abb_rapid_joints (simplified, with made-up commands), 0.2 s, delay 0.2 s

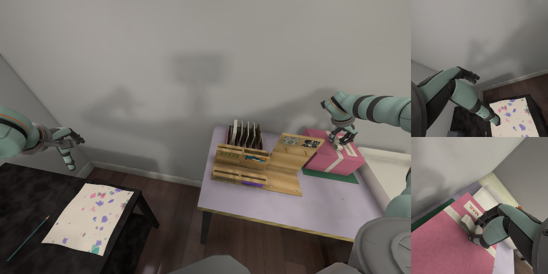R joints 78 92 -103 66 -125 88 -90, 389 -710 118, 0 0 -100, -48 -88 0, 18, tips 13 23 104, 18 54 105, 3 54 105. L joints 67 71 -50 120 85 -95 92, 514 222 213, 0 0 -100, -100 0 0, 81, tips 13 10 103, 18 -89 104, 3 -89 105. Torso joints 234. Base. Camera 146 -28 577, 65 -25 -72, -31 -95 4
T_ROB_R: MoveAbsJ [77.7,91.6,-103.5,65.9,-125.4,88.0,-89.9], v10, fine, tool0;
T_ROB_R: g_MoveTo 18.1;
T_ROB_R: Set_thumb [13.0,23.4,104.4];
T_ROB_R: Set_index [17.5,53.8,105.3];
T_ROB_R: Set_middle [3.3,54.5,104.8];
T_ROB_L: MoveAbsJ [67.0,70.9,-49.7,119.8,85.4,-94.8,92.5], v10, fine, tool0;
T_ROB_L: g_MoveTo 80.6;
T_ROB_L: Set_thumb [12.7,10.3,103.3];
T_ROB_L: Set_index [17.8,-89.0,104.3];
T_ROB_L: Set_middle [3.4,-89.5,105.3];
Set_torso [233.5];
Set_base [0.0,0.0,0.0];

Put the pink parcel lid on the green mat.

T_ROB_R: MoveAbsJ [77.3,91.2,-103.5,65.4,-125.2,87.7,-89.9], v10, fine, tool0;
T_ROB_R: g_MoveTo 20.2;
T_ROB_R: Set_thumb [12.9,22.3,104.3];
T_ROB_R: Set_index [17.6,54.8,105.3];
T_ROB_R: Set_middle [3.3,55.5,104.8];
T_ROB_L: MoveAbsJ [67.1,70.8,-49.7,119.8,85.4,-94.9,92.5], v10, fine, tool0;
